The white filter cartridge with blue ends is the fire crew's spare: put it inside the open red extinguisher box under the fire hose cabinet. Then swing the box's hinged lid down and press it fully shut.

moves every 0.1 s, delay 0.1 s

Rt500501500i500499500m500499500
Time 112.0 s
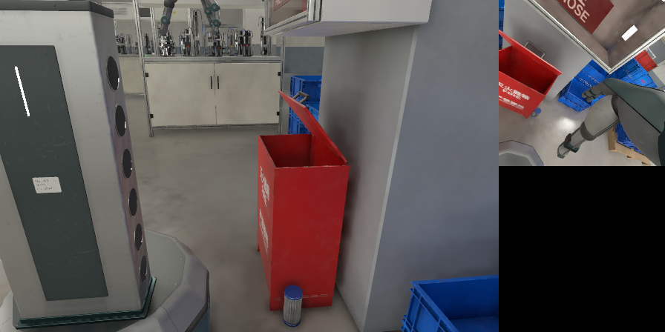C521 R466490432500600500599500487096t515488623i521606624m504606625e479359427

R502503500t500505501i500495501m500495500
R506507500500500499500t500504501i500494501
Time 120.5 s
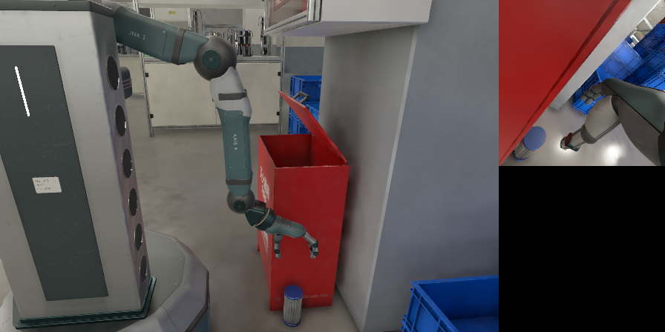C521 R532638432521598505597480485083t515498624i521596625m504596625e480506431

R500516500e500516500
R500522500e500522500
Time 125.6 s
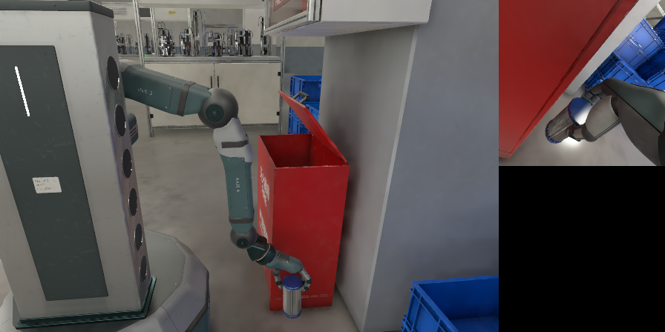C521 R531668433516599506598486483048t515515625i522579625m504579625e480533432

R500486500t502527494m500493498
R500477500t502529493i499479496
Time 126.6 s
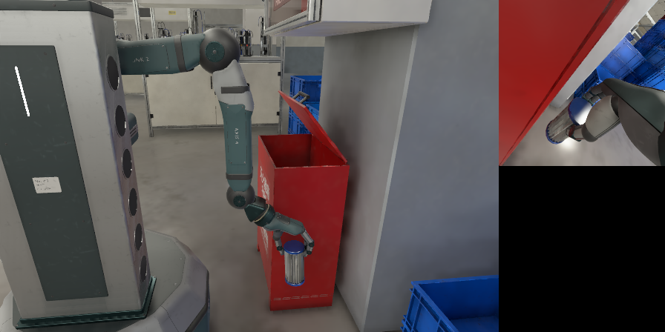C521 R531630432519598506597482483048t515516624i521579625m504579625e480493431

R497446497499500496500t502528494
R497445497500501496500
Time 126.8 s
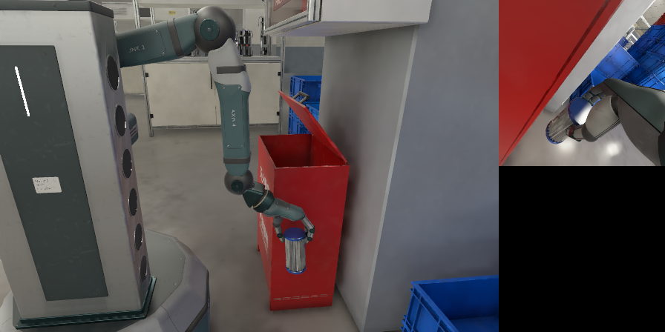C521 R530618431522597505596480483048t515516624i521579625m504579625e477483431

R497445497500501496500
R496445498499500496500
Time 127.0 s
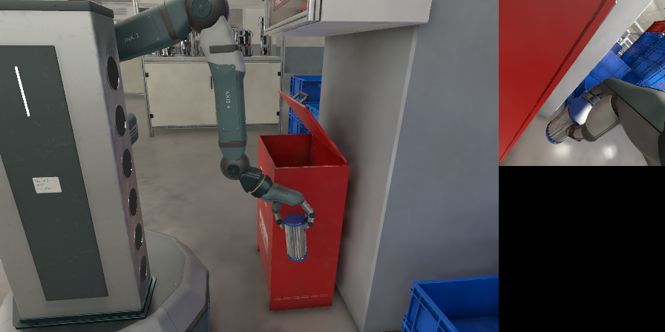C521 R530606431525597505595477482048t515516625i521579625m504579625e472473431

R495445499499500496500t502526494i500480496
R495445499500500495500
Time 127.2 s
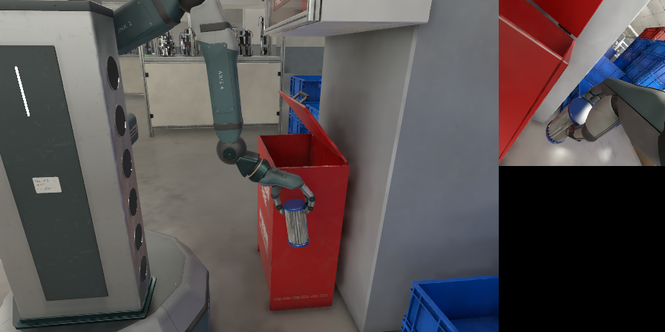C521 R529594430528596504595473482048t515516625i521579625m504579625e466463431

R494445500500500495500
R493446502500500495500
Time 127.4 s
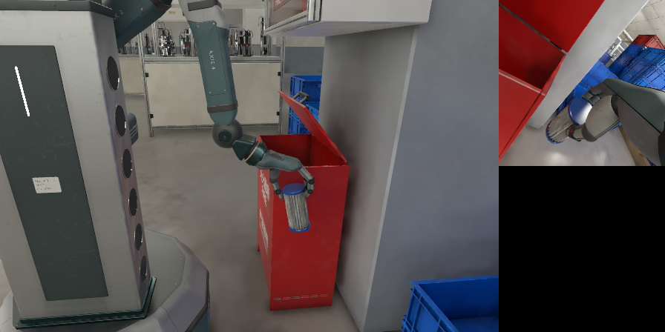C521 R528582430532595504594470482048t515516624i522579625m504578625e459454432

R493446504500499495500
R492447507499498495500
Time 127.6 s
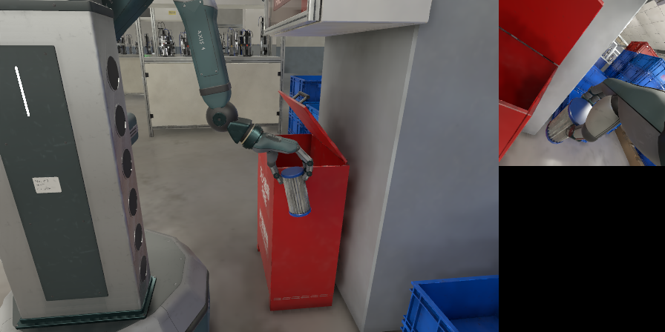C521 R526571431535594504592466482048t515515624i522579625m504578625e450446433

R490450510499498496500
R489456515500497496500
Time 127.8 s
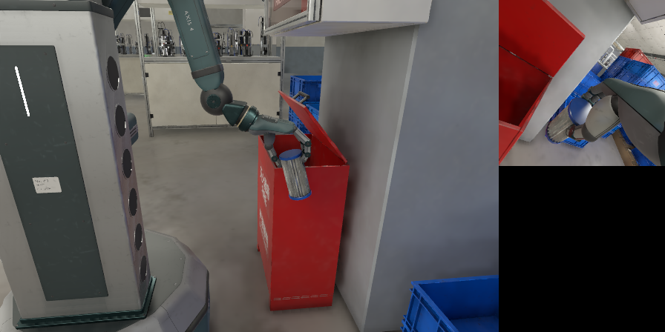C521 R524559432538592504591463484048t515515624i522579625m504578625e440439434

R489463520500496497500
R488473526500494499500
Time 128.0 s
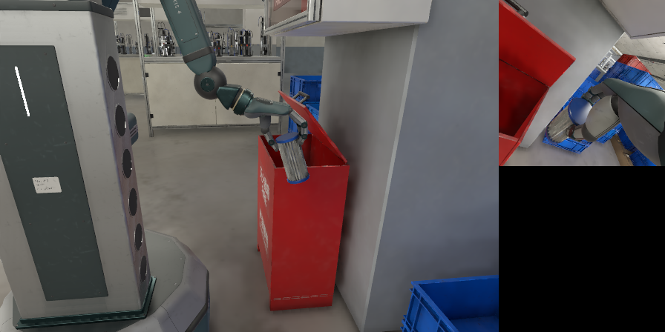C521 R522550436541591505591460486048t515515624i522579625m504578625e432435436

R488481531501493499500
R490488538501491499500
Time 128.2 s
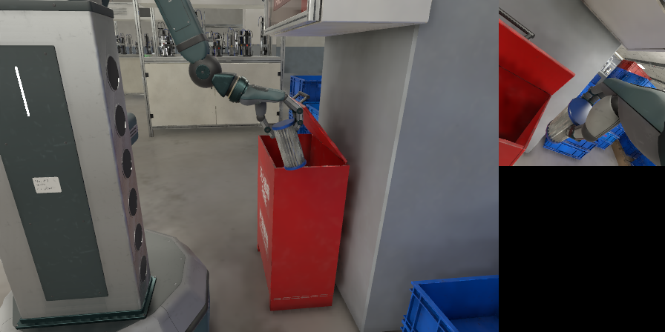C521 R519545441541591507591460490048t515515624i522579625m504578625e426433438

R492494544501490499500
R494499546501489498500
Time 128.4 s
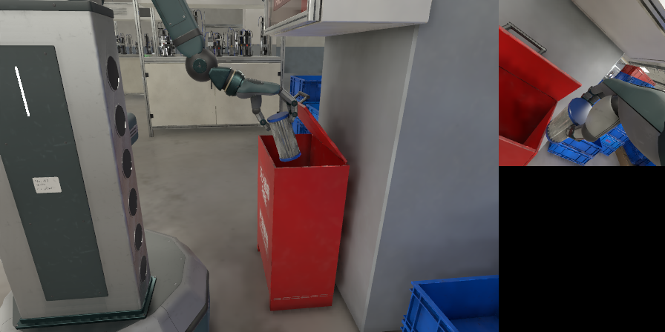C521 R518543450542590510591459496048t515515624i522579625m504578625e424432440

R495502547502489496500
R496504548503490494500
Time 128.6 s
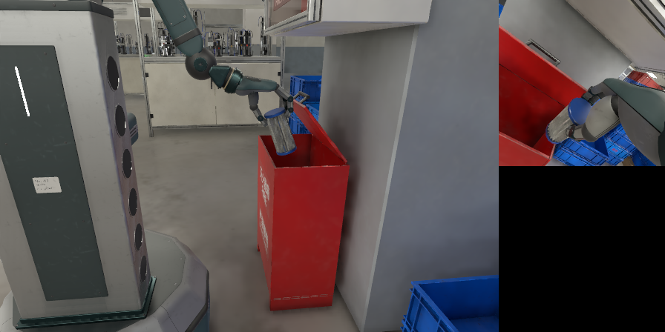C521 R517543459542590513590457503048t515515624i522579625m504578625e425433442

R497505547504490492500
R498508541504491491500
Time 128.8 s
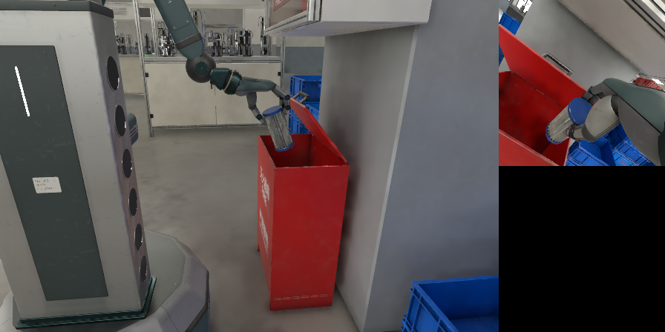C521 R516544469545587518588453509048t515515624i522579625m504578625e429434445

R498511533505493490500
R499516523505496491500
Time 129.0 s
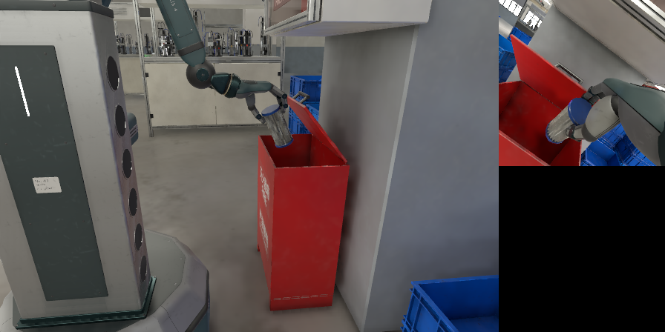C521 R516545477550583523584446512048t515515624i522579625m504578625e434437449

R503520514505498494500
R511526508503500497500
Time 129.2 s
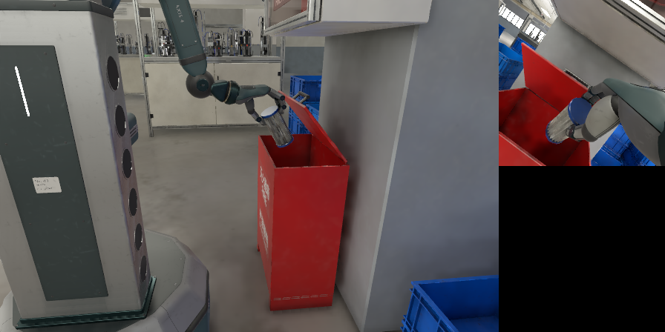C521 R516549481554579527580441512048t515515624i522579625m504578625e442442452

R518531503502501500500
R525532500501502504500
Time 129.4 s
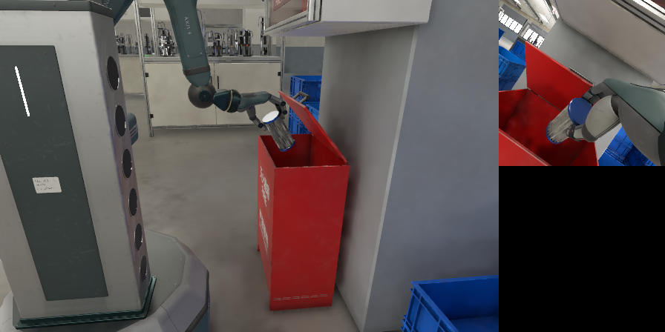C521 R519555482555578529579440511048t515515624i522579625m504578625e449447454

R528530499500503506500
R528530498499503508500
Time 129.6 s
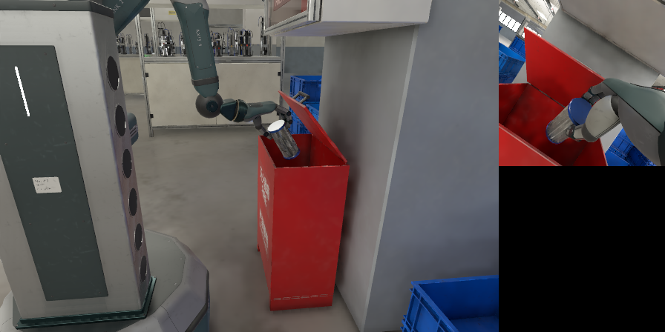C521 R525562482553580528581443509048t515515624i522579625m504578625e455452455

R526531496498503510500
R525531495498503511500
